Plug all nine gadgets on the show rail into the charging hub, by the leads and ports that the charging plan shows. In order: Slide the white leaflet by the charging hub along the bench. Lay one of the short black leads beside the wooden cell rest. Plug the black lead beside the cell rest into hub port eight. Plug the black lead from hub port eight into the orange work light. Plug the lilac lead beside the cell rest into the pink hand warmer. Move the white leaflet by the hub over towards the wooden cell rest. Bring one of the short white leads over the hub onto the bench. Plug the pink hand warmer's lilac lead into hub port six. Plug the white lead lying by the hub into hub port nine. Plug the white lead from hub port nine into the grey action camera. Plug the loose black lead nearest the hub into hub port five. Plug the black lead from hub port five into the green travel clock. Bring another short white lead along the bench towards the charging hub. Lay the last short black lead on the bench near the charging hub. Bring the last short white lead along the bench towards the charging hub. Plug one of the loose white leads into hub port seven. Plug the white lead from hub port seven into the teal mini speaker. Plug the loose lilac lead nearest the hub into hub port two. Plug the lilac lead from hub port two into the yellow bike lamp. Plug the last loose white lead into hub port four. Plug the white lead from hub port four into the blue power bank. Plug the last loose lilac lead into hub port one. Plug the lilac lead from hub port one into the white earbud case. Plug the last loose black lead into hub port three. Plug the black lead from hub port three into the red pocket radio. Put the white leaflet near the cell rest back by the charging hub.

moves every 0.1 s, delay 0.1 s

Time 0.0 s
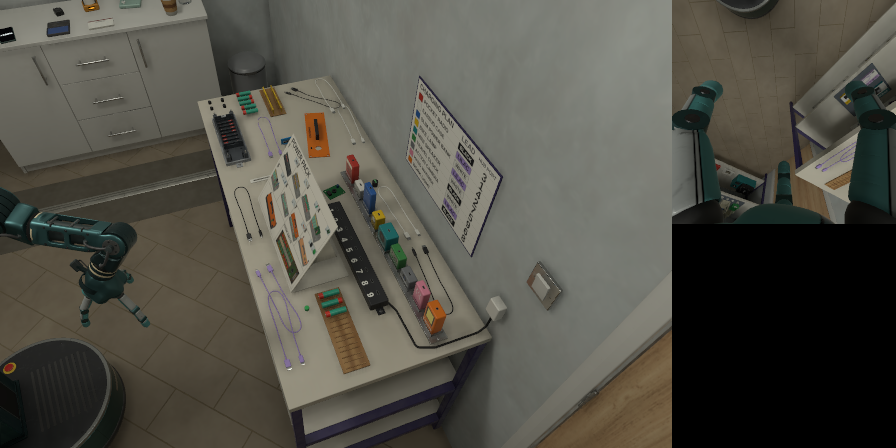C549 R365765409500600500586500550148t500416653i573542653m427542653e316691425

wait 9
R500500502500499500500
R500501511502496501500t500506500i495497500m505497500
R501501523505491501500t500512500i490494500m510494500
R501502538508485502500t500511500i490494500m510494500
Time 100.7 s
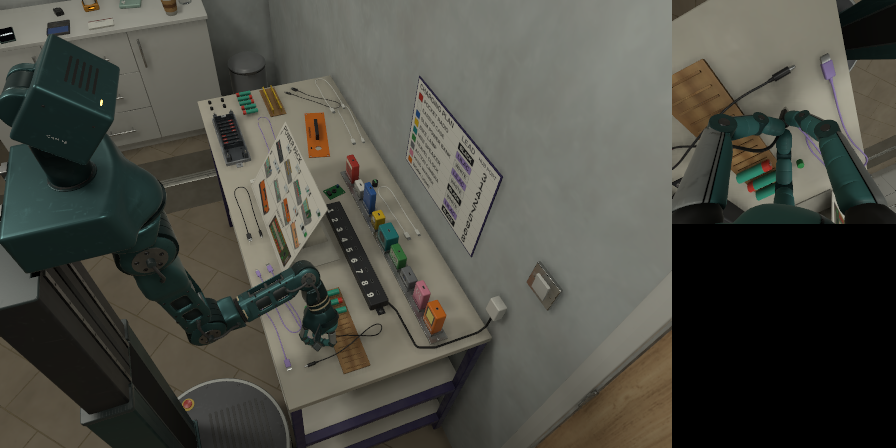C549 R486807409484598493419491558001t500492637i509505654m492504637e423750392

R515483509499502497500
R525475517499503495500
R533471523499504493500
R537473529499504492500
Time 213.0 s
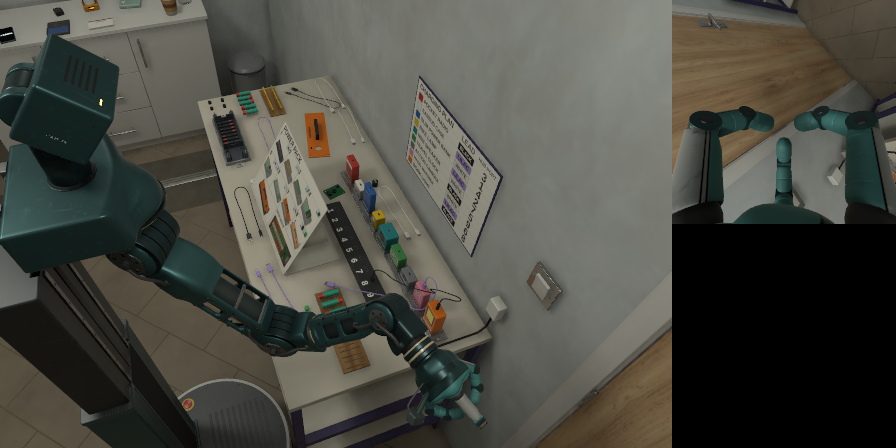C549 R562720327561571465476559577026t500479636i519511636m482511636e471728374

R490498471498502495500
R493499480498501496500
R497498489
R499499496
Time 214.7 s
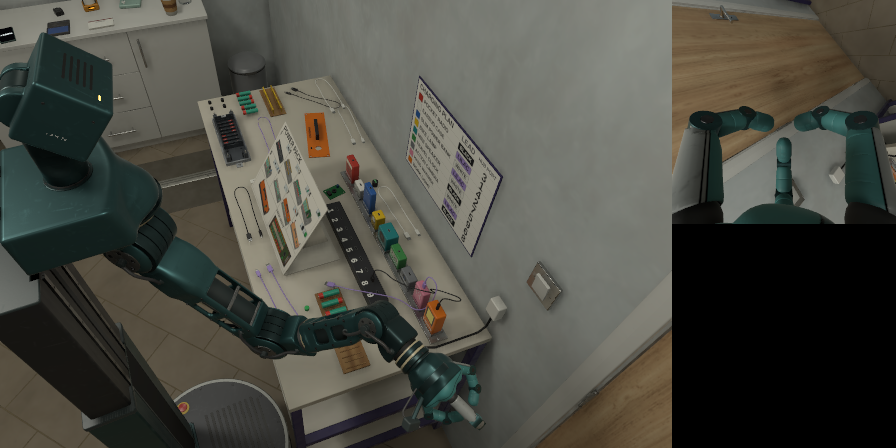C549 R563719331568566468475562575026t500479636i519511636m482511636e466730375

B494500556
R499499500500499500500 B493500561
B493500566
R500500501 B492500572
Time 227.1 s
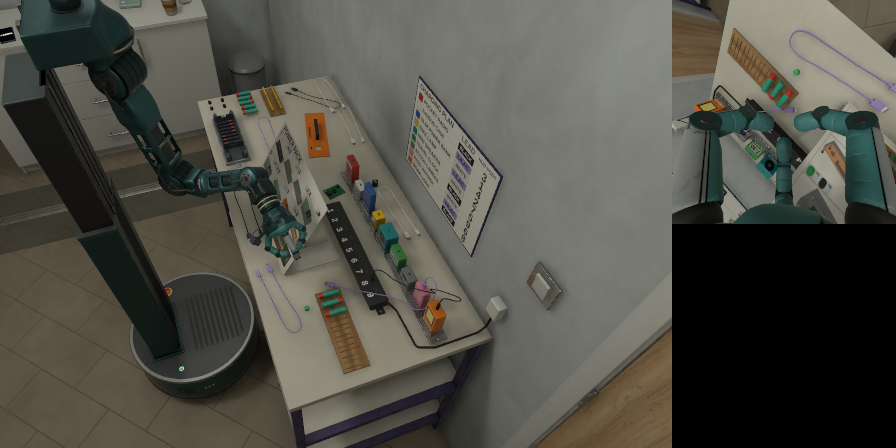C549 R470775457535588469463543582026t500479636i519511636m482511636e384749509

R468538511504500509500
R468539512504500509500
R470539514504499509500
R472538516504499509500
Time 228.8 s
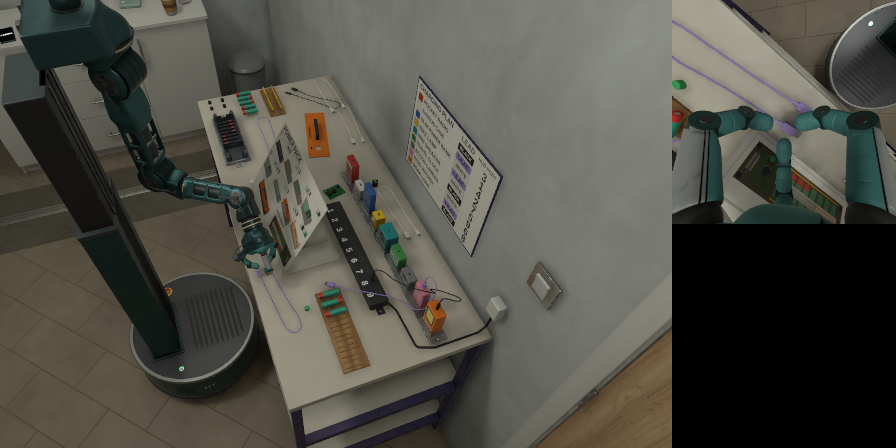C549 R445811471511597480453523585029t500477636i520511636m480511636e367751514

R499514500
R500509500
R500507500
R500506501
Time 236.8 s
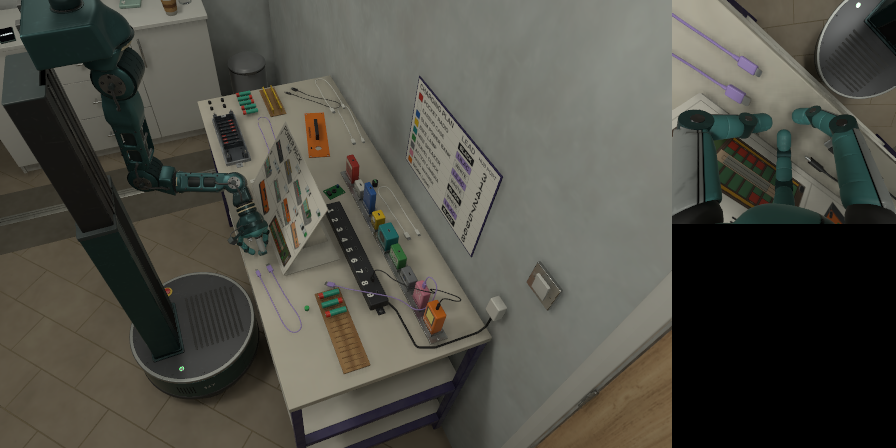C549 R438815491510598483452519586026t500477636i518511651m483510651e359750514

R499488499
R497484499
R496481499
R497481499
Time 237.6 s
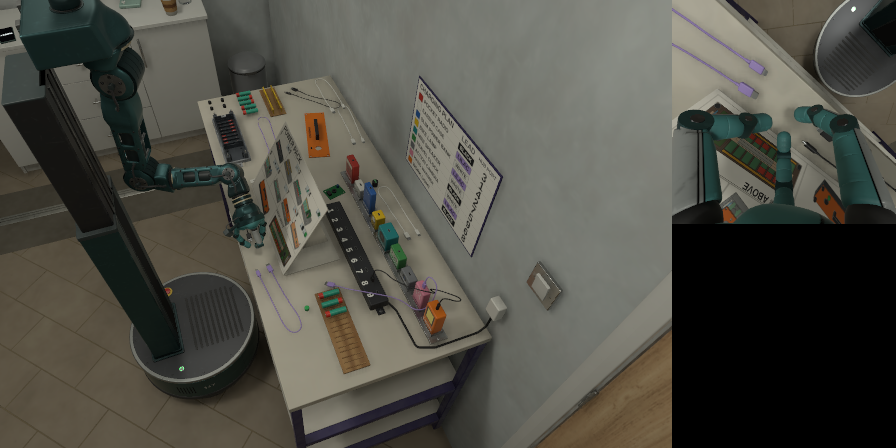C549 R436805491510598484452519586029t500477636i520511653m480511652e356750514

Ri492495500m508496501
hold
Ri492495500m509495500
Rm505497499
hold
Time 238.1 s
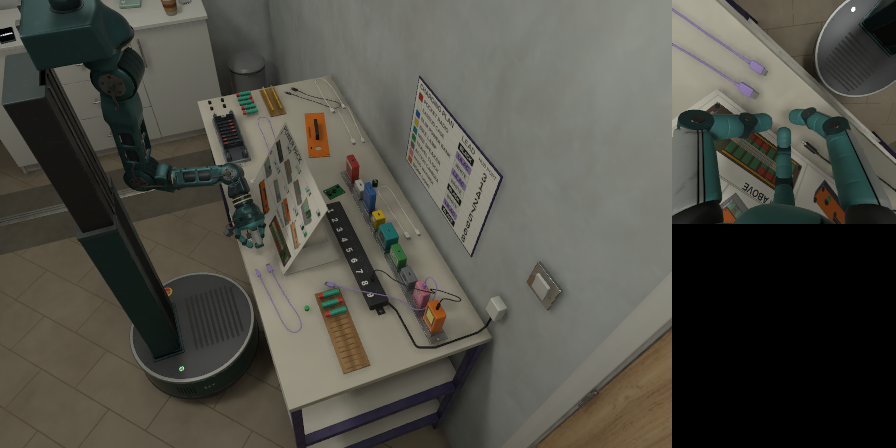C549 R436805491510598484452519586019t500477636i513507653m487508653e356750514

hold
hold
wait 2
R507503489501501499500
R515505478501502499500
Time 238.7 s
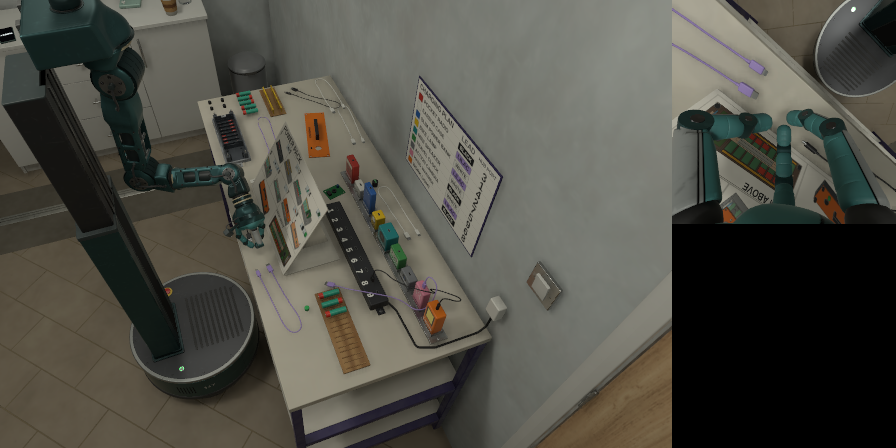C549 R436805491510598484452519586016t500477636i511506653m489506653e356750514

R519507473501503499500
R519507474501503499500
R518507474501503499500
R518506473500502498500
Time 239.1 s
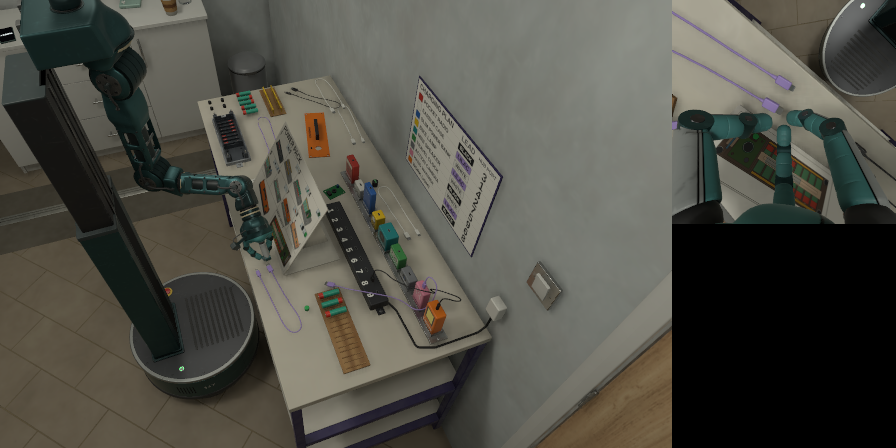C549 R444808480511598486456518588016t500477636i511506653m489506653e364751515

R518506474500502498500
R516506476501502499500
R510509484
R504512494
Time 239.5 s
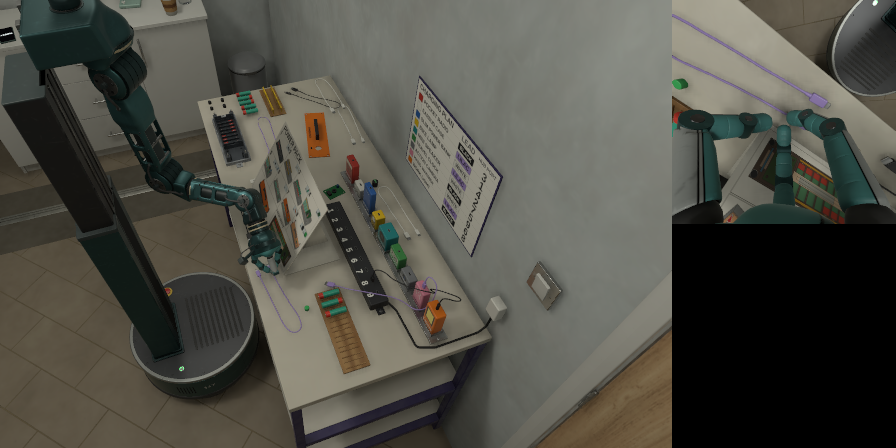C549 R451811469512598487459517589016t500477636i511506653m489506653e373750513

R500511500
R499508501
R499504503
R498501506
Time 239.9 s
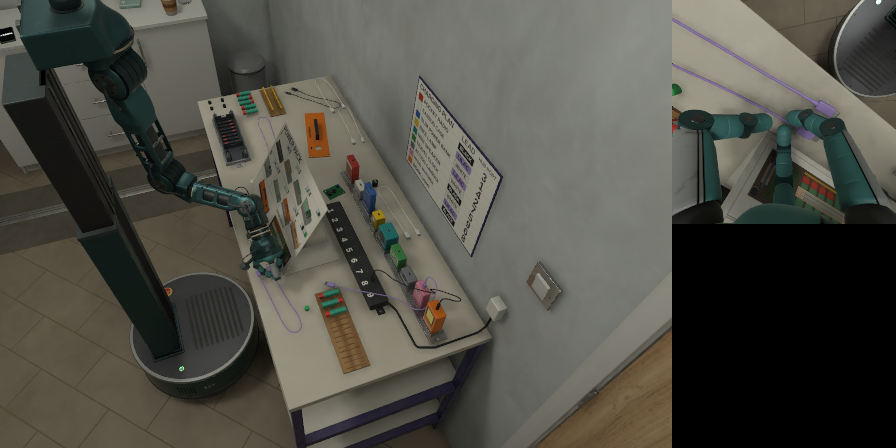C549 R451815469512598486459517589016t500477636i511506653m489506653e375750512

R496500510500501500500
R494500513
R493500515i500500499
R492500517500501500500
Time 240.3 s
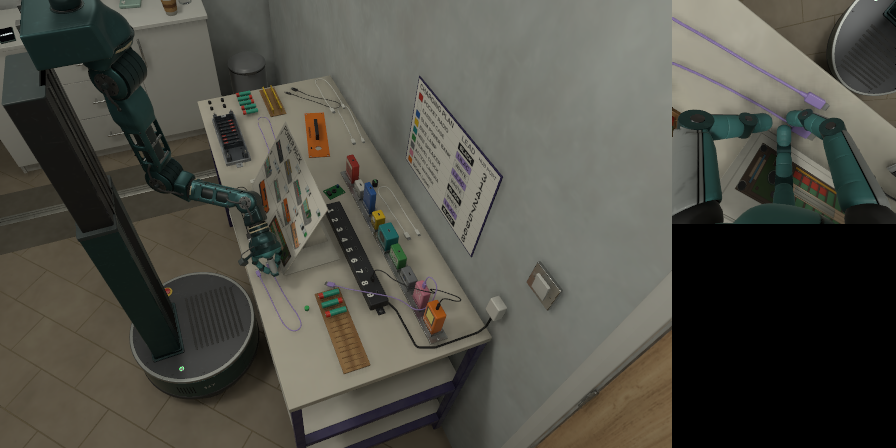C549 R450815473512598486460518590015t500477636i511506653m489506653e373750513

R492500519
R492500518500501500500
R492501518i500500501
R493500518500501500500
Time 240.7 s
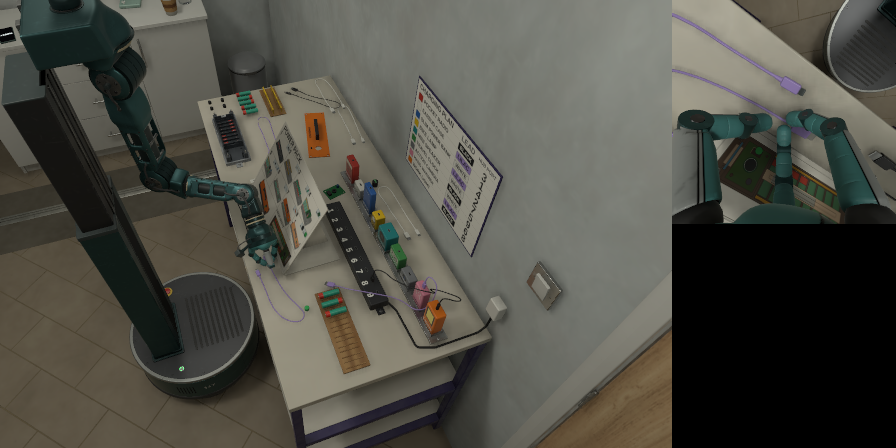C549 R446815481512598486461518590015t500477636i510506652m489506653e368751514

R493500517
R493500516
R494500513501501500500
R496501510
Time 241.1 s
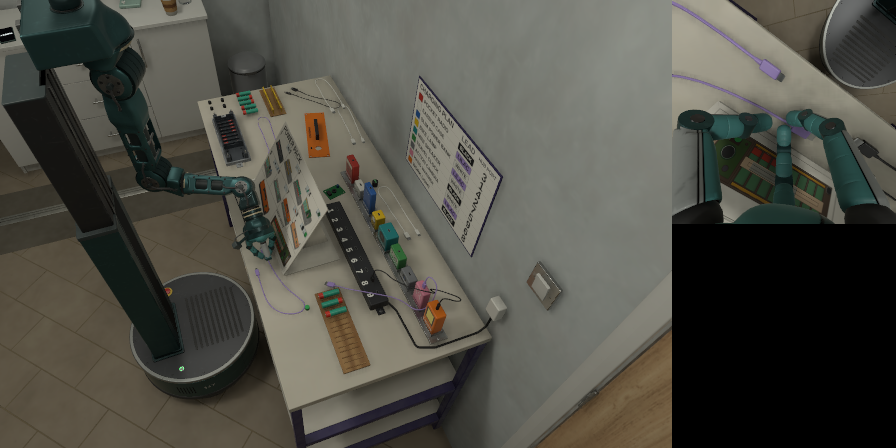C549 R443815488512598485462518591015t500477636i510506653m489506653e365751515

R497501506
R499500503
R500498500i501501500
R502496497i502501500
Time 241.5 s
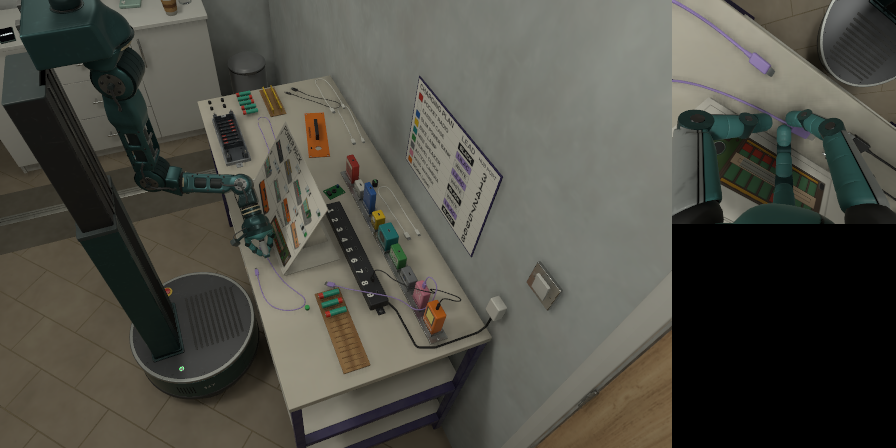C549 R442815490512598486462518591015t500477636i510506653m489506653e364751515

R501492497i501500500
R501488499
R500489500
R500491500
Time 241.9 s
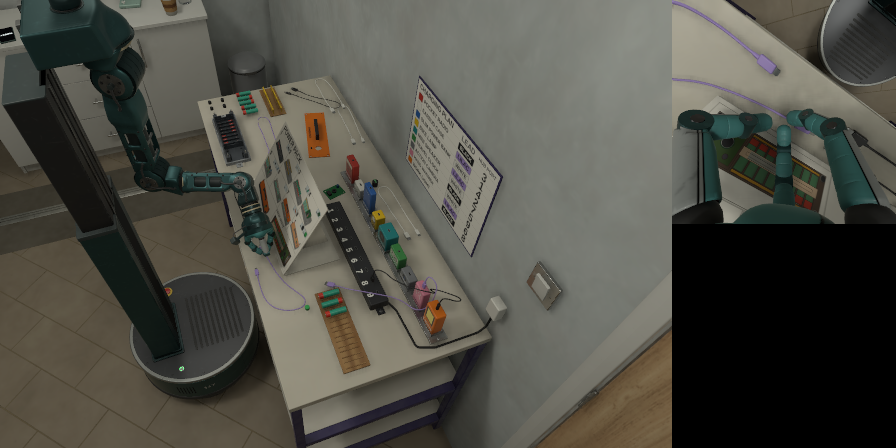C549 R443811489512598486462518591016t500477636i511506653m489506653e364751515

R500495500
hold
hold
R498501484500502500500
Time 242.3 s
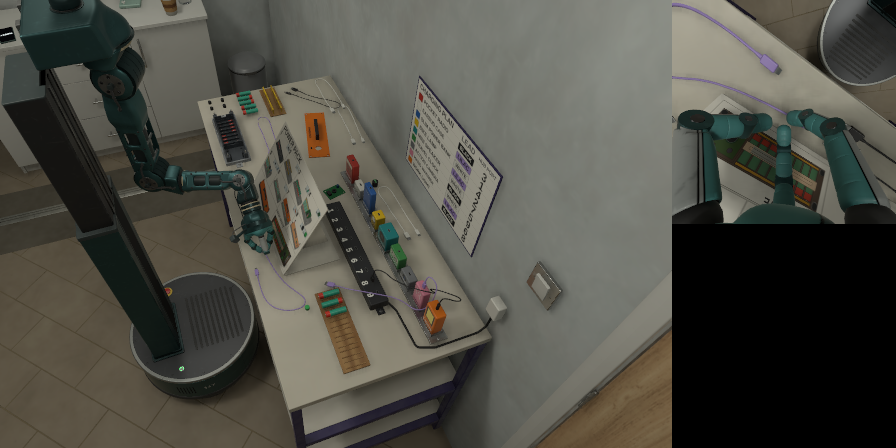C549 R443810489512598486462518591016t500477636i511506653m489506653e363751515

R496501467500504500500
R496502459500505500500
R496502460500505500500
R496502460500506500500
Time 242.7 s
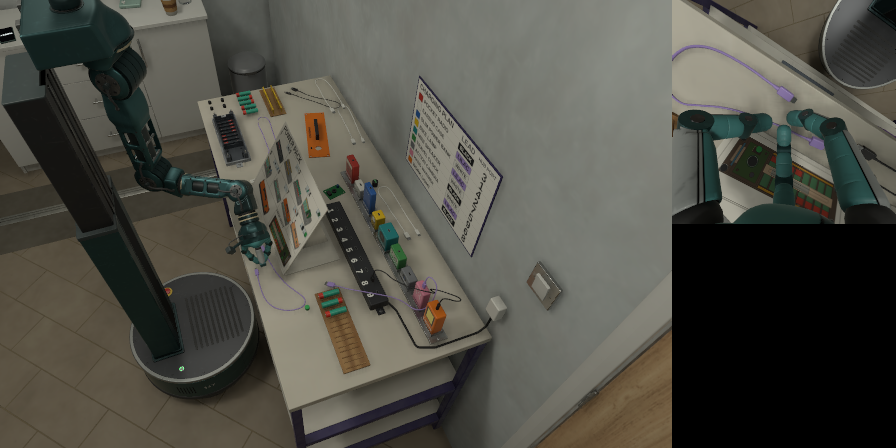C549 R441811477511598486467517593016t500477636i511506653m489506653e365751515

R496502462500505500500
R497506476499503500500
R498511492
R500511500
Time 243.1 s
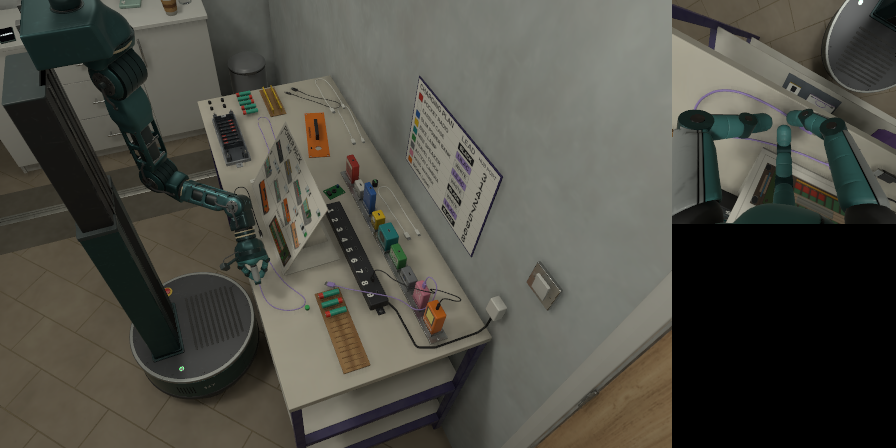C549 R440813464510598486473517595016t500477636i511506653m489506653e368751514

R501508501
R500504503
R498501505
R497500509
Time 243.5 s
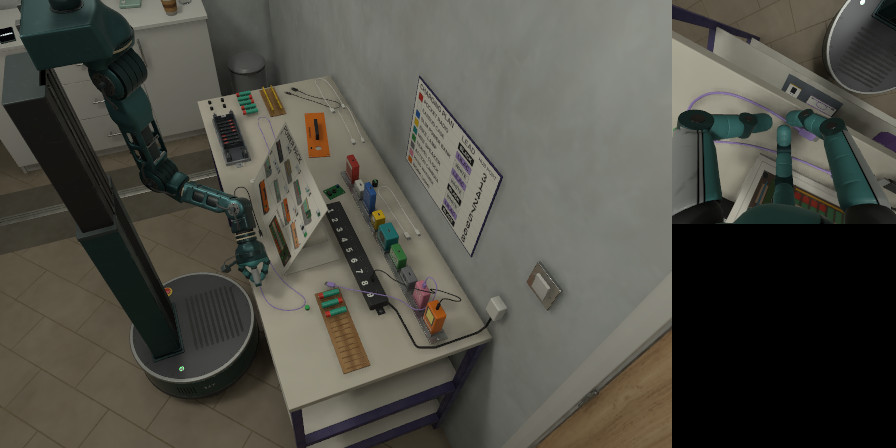C549 R440815465510598485473517595015t500477636i510506652m489506653e369751514

R496500512
R495500516
R494500518500499500500
R494500518
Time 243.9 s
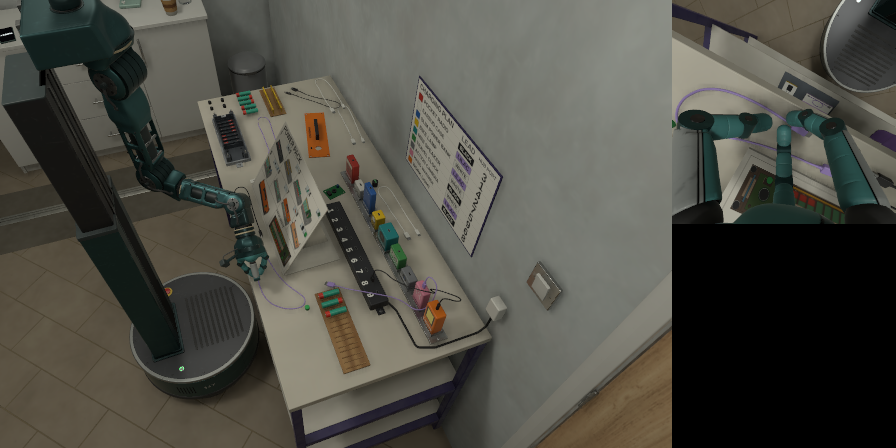C549 R438815470510598485473517595015t500477636i511506652m489506653e366751515

R494501518
R495500518
R495500518500499500500
R495500517
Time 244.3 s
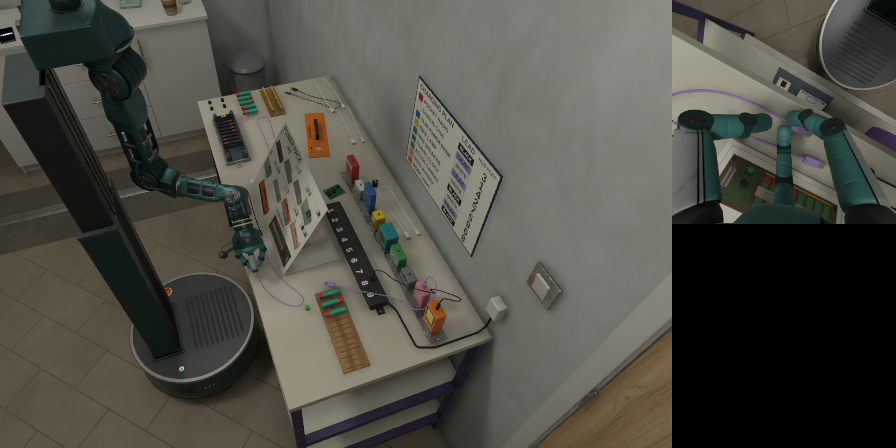C549 R436815478510598485472518594015t500477636i511506652m489506653e361750516

R496500515501499500500
R496501512
R497501510
R498500506
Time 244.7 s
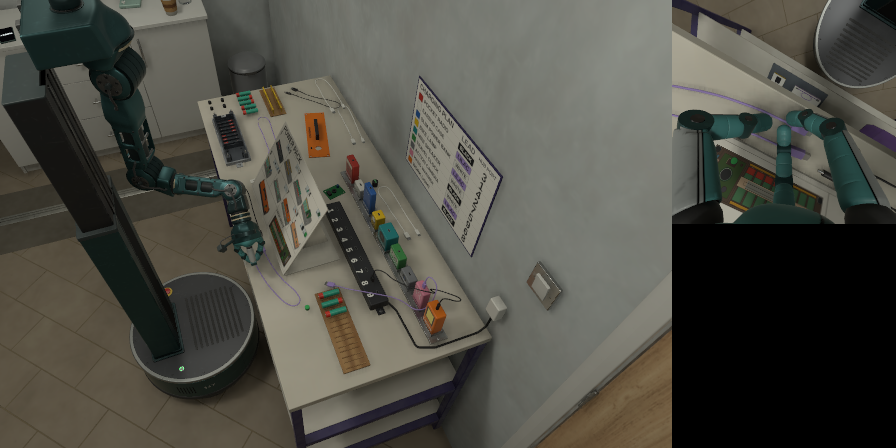C549 R434815484511598485471517594015t500477636i510506652m489506653e358750515

R499500503
R500499500
R501496498
R501486497
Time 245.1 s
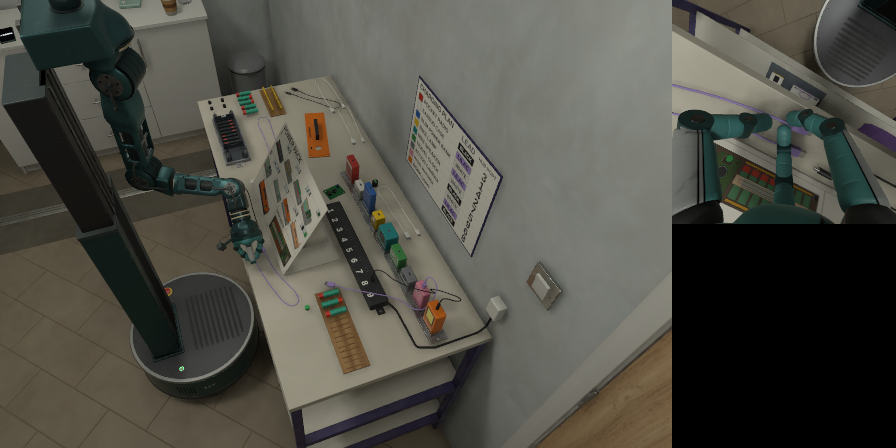C549 R434815485511598485471517594015t500477636i510506652m489506653e358750515

R501477498
R500477500
R500483500
R500491500
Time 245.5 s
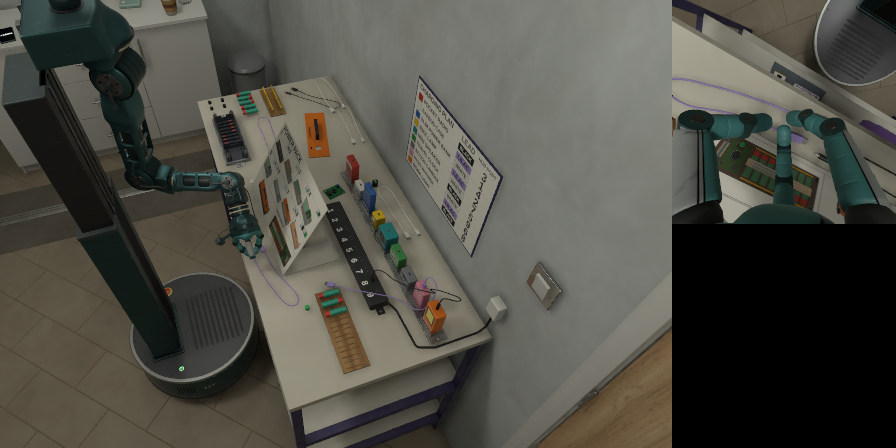C549 R434807484511598485471517594015t500477636i511506652m489506653e357750515

R500497500
hold
hold
R507492498502504497500t500501500i511506484m490506484
R516482496504510494500t500500501
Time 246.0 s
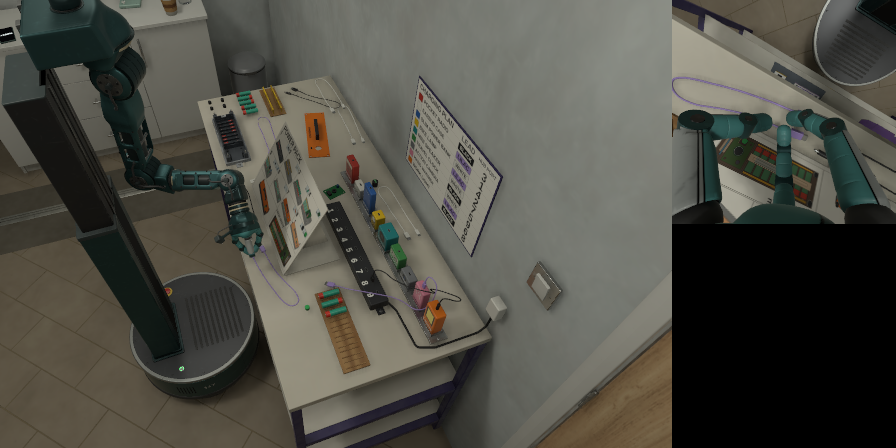C549 R434805484511598485471517594015t500477636i511506652m489506653e357750515

R526471494506516490500m490506487
R532464492508520487500t500499500
R534459491509522486500
R534458490510522486500t500499500
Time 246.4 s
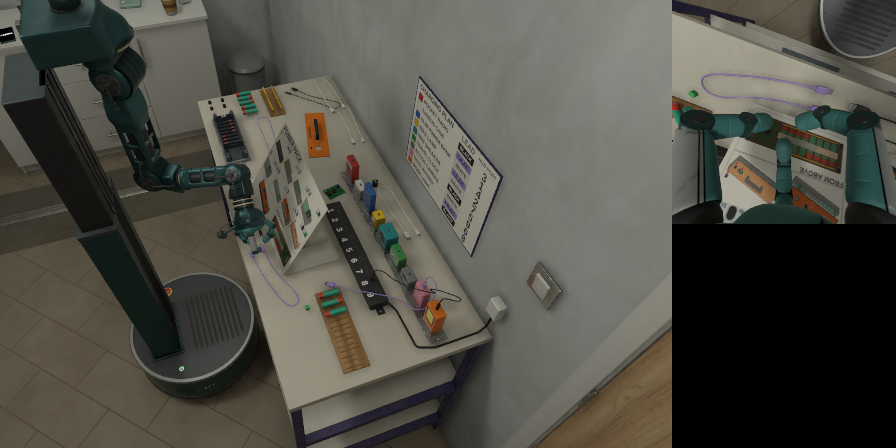C549 R444795482521597490492512599030t500477637i520512637m480512637e365751515

R533458491510521485500t500499501
R532458491510520485500t500499500
R532458491511520485500t500500499
R533458491511520484500
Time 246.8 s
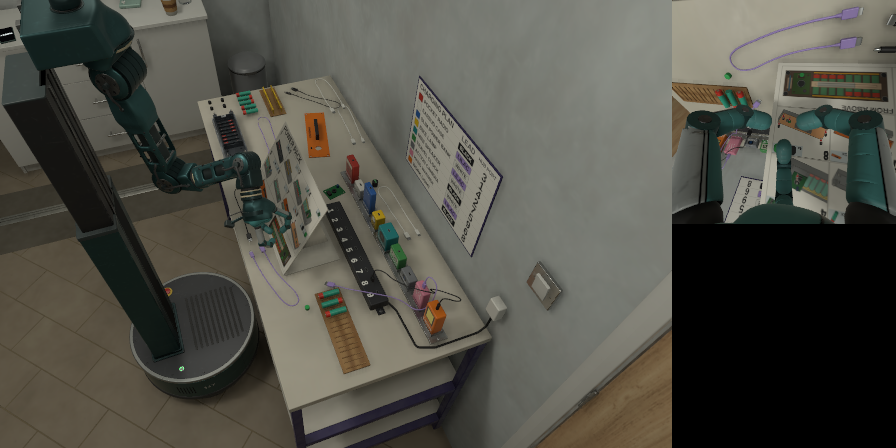C549 R458777478540592495524495597032t500476637i521512637m479512637e380749512

R534459491511520484500
R535460492511520483500
R537461493512520483500
R538464495512520482500
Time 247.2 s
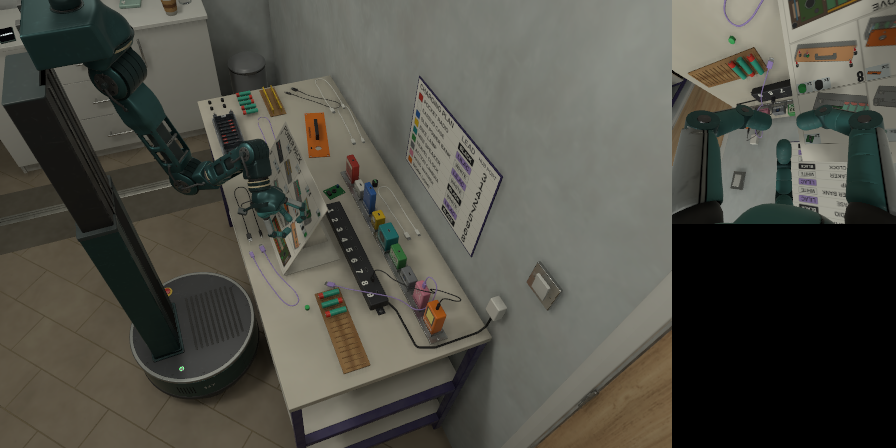C549 R473759474559581494547472584032t500476636i521512637m479512637e395745507

R542468498512521481500
R545473501513521480500
R546477504513522480500
R545479504514523479500
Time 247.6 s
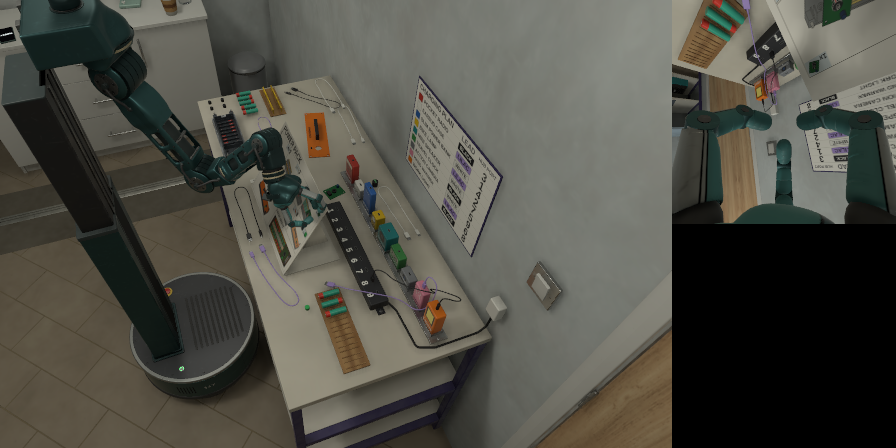C549 R491745473576564487558445560032t500476636i521512636m479512637e407740504

R539479503514524479500
R531480500513525480500
R522482501512526480500
R514486504512527481500
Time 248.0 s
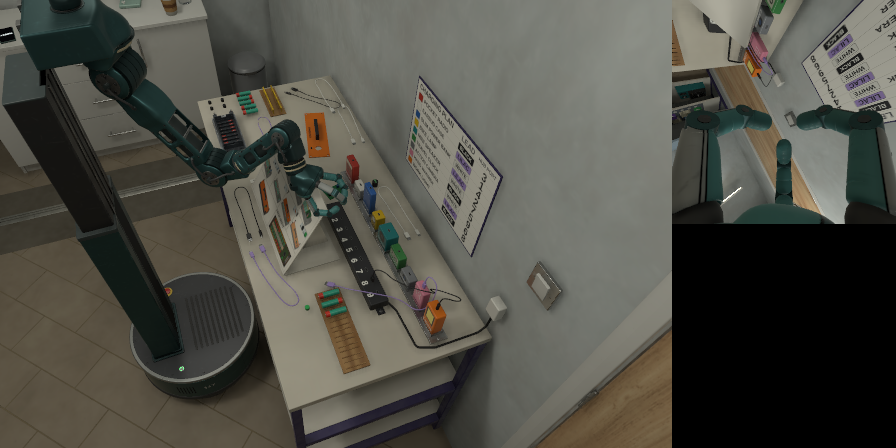C549 R507736474584545469553420528032t500476636i521512637m479512637e415735506

R506491510513527482500
R500495515513527483500
R494500519513527483500
R490504523514527484500
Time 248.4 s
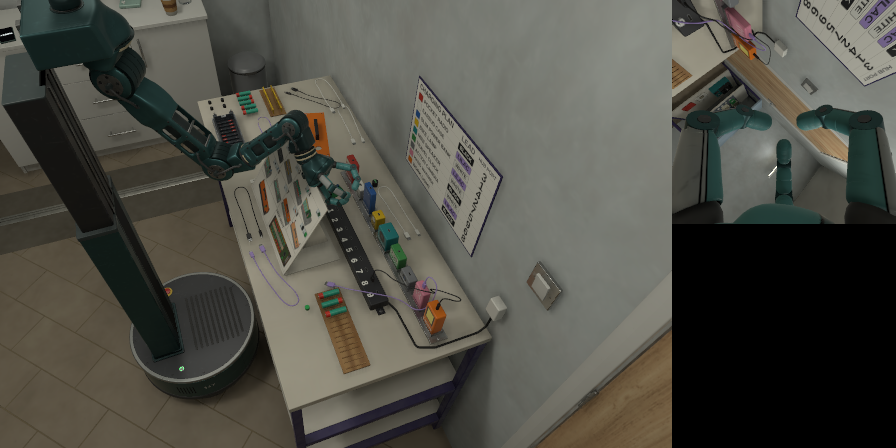C549 R511732476577531444534406494032t500476636i521512637m479512637e418734511

R487508527514527484500
R484509530514527484500
R482509533514526484500
R481509536515526485500
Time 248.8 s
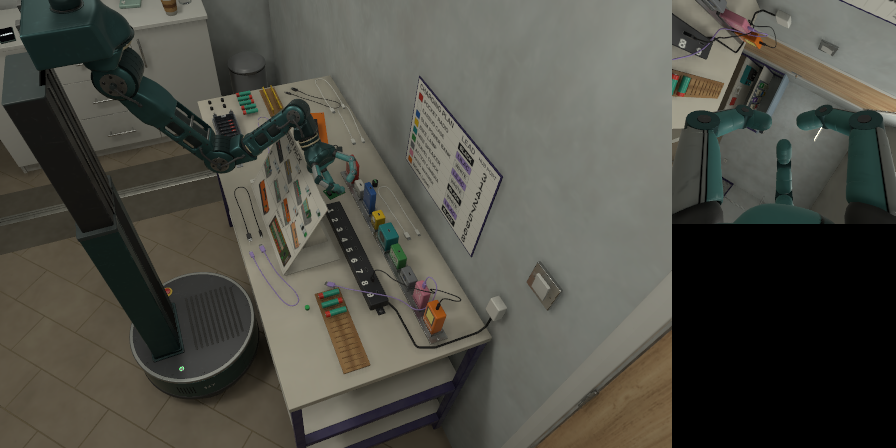C549 R505734487557529423504405468032t500476636i521512637m479512637e416735520

R480509538515526485500
R479510539515527484500
R477511540515527485500
R476512541515527485500
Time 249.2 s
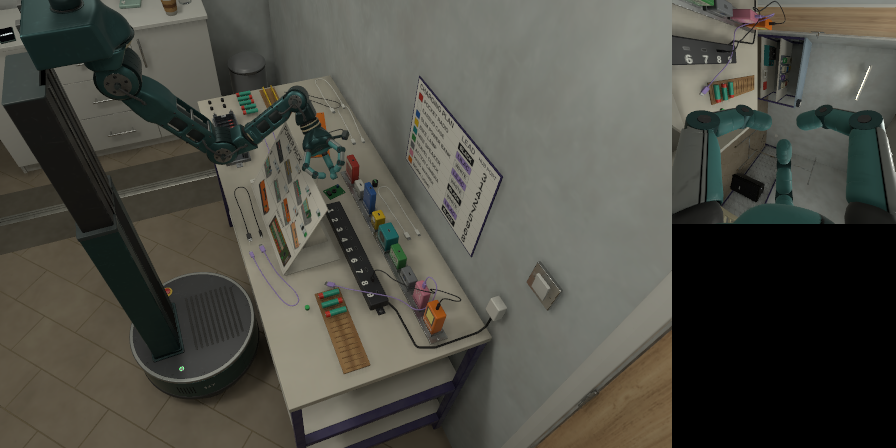C549 R496738502533536413469417454032t500476636i521512637m479512637e416734528

R475512542515528485500
R475512541515528486500
R478511536513525488500
R481511529511521491500
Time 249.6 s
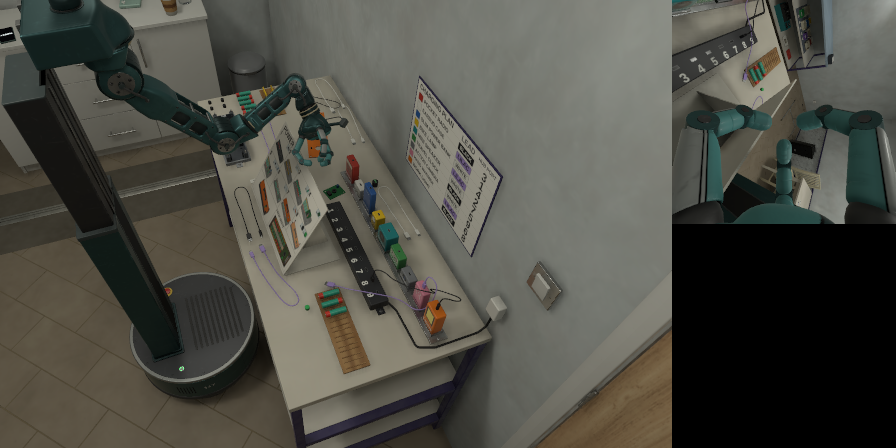C549 R486744519507550414435437458032t500476636i521512637m479512637e415732537

R486508521508516494500
R490505514505511496500
R494503508503506498500
R497502504502503499500
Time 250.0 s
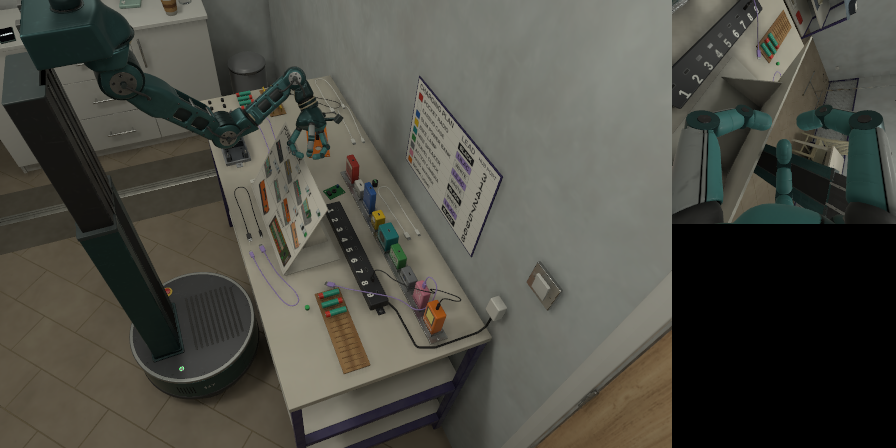C549 R479747529493560420420449469032t500476636i521512637m479512637e416730541

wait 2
R500500500
hold
R499501500
R494510498
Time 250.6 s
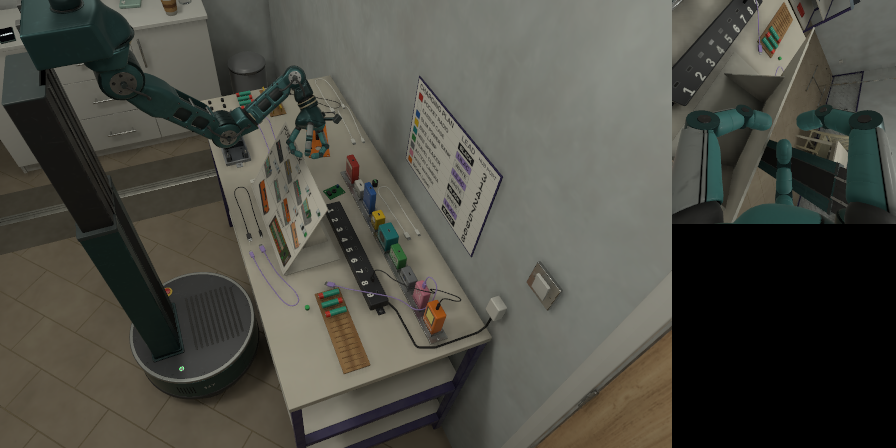C549 R478748530491561422419450470032t500476636i521512637m479512637e416730541

R489520496
R487524495
R489521495
R492516497
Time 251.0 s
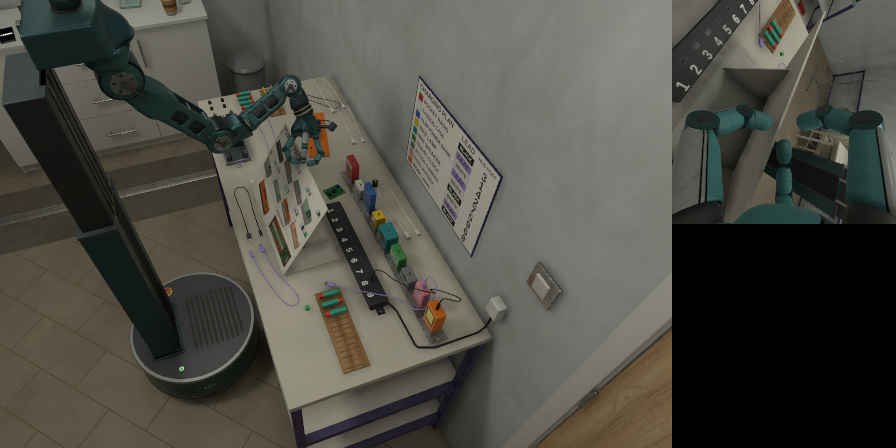C549 R474756529491561421419450470032t500476636i521512637m479512637e411734539

R495511498
R497506499
R498503499
hold
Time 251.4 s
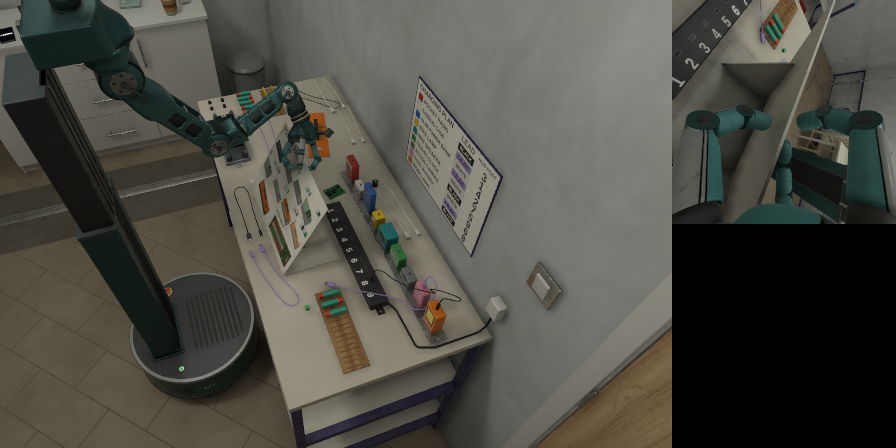C549 R472760528491561421419450470032t500476636i521512637m479512637e408736538

hold
hold
Rt500505500i496497500m504497500
hold
Ri496497500m504497500
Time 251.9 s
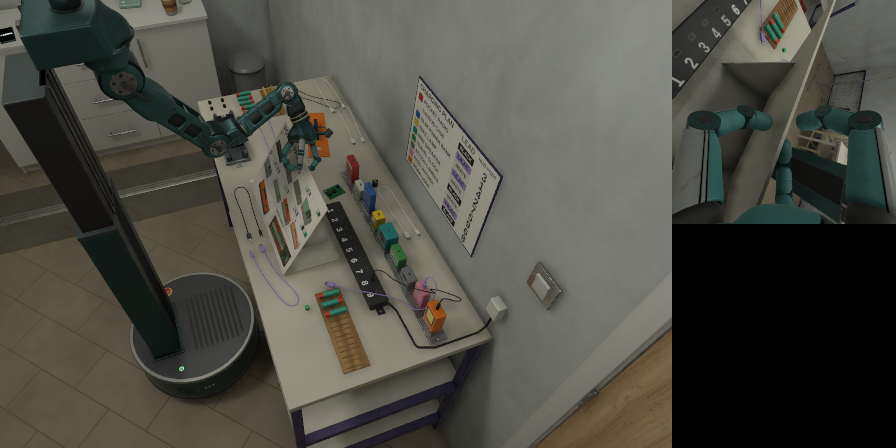C549 R472760528491561421419450470028t500478636i520511637m481511637e408737537

Rt500503500i496497500m505497500
Rt500503500i496497500
Rt500503500i496497500m505497500
Rt500504500i495497500m505497500
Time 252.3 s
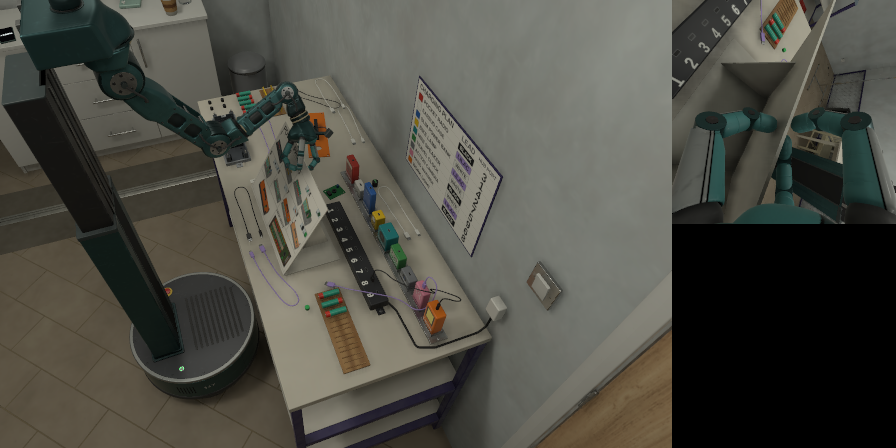C549 R472760528491561421419450470017t500483636i515508637m486508637e408737537

Rt500504500i495497500m505497500
Rt500499500i495497500m505497500
Rt500498500i495497500m505497500
Ri495497500m505497500
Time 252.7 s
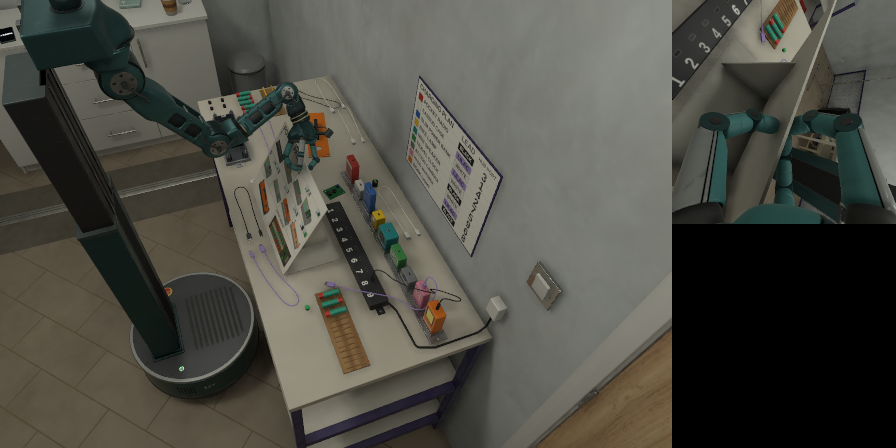C549 R472760528491561421419450470007t500484637i509505637m491505637e408737537

Ri495497500
Rt500505497i495497495m506497495
Rt500503500i496498498m503498498
Rt500502500i496498497m504498497
Rt500506497i488493491m511493491
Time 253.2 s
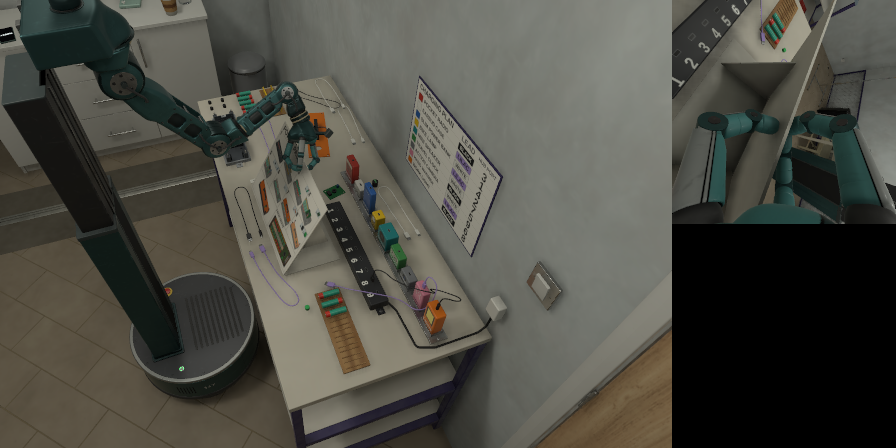C549 R472760528491561422419450470004t500486636i508504638m493504638e408737537

Rt500511491i481489482m518489482
Rt500514489i478487477m522487477
Ri480488479m521488479
Ri479488479
Rt500513490
hold
R498499500500500499500
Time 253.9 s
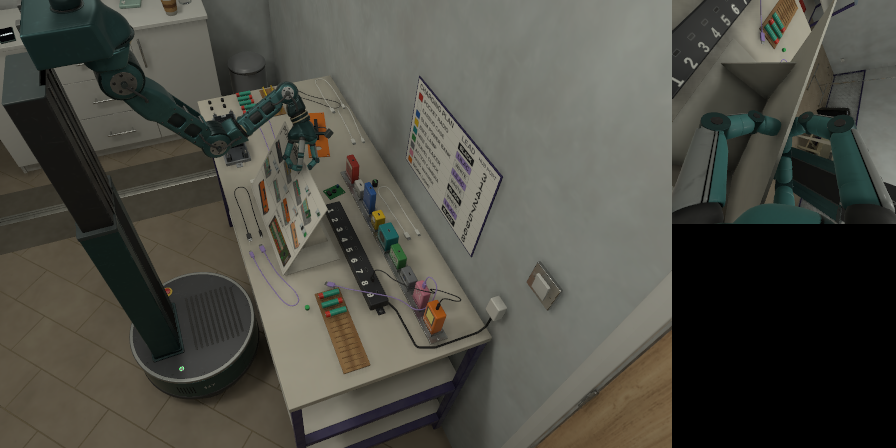C549 R472760528491561421419450470000t500488635i506503637m495503637e408736537

R495497499501500497500
R491495497502500495500
R486493495503500494500
R482491493503500492500
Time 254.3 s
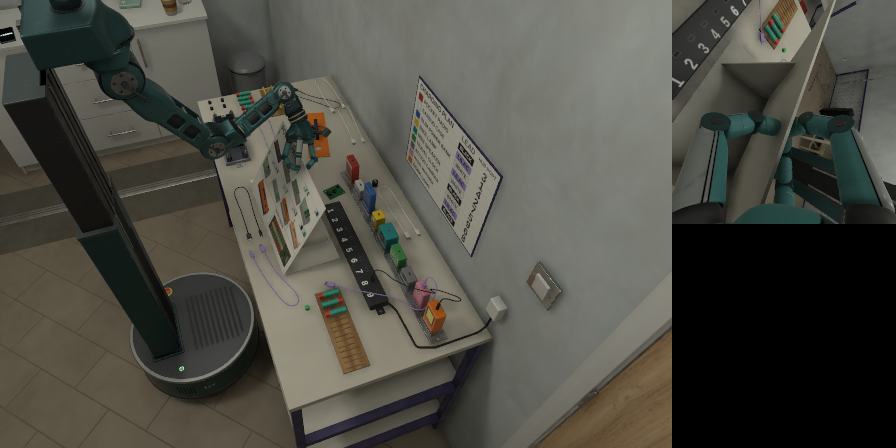C549 R470759527493562422417453470000t500488635i506503637m495503637e405738537

R479491492503500491500
R477491491503500490500
R476491491504500490500
R477492491504500490500
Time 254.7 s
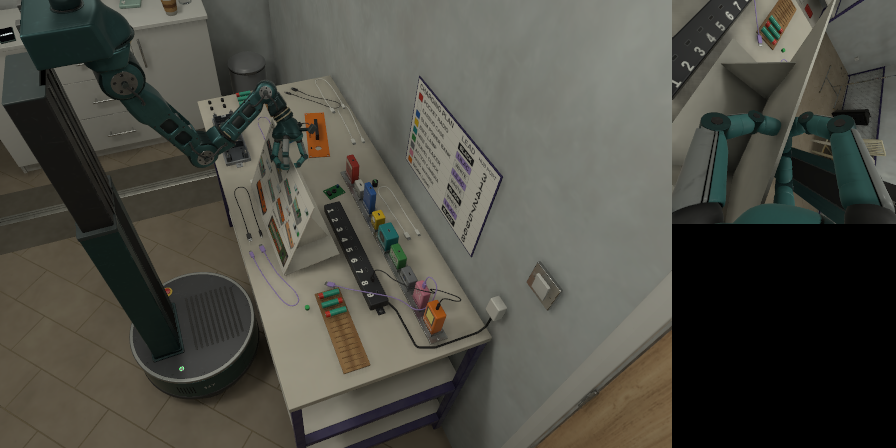C549 R462755524501566425412465467000t500488635i506503637m495503637e396743532

R478492491503500491500
R481491493502500492500
R484488495502500493500
R488487496502501495500m522488478
